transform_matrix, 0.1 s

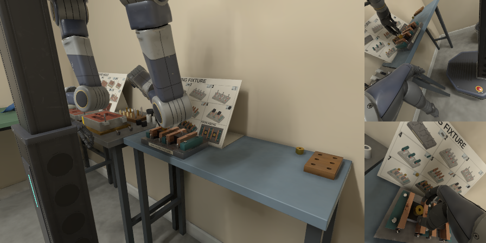R 354 68 919, 0 0 -100, 99 -16 0, 38, tips 15 20 124, 24 73 125, 6 73 125, -10 41 65, -21 40 59. L 53 322 837, 0 0 -100, -70 71 0, 96, tips 15 12 123, 21 -106 124, 4 -106 125, -13 -107 122, -28 -104 102. Base. Camera -251 -640 1203, 68 67 -30, 69 -72 -4
right matrix: 0.163 0.987 -0.001 0.354 0.987 -0.163 0.003 0.068 0.003 -0.002 -1.000 0.919; gripper: 0.038; thumb: 0.015 0.020 0.124; index: 0.024 0.073 0.125; middle: 0.006 0.073 0.125; ring: -0.010 0.041 0.065; little: -0.021 0.040 0.059
left matrix: -0.714 -0.700 0.002 0.053 -0.700 0.714 -0.001 0.322 -0.001 -0.002 -1.000 0.837; gripper: 0.096; thumb: 0.015 0.012 0.123; index: 0.021 -0.106 0.124; middle: 0.004 -0.106 0.125; ring: -0.013 -0.107 0.122; little: -0.028 -0.104 0.102
base: 0.000 0.000 0.000

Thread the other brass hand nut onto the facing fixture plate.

right matrix: 0.206 0.979 -0.002 0.359 0.979 -0.206 0.002 0.034 0.002 -0.002 -1.000 0.933; index: 0.024 0.074 0.125; ring: -0.010 0.040 0.066; little: -0.021 0.039 0.060
left matrix: -0.714 -0.700 0.002 0.053 -0.700 0.714 0.001 0.322 -0.002 -0.001 -1.000 0.837
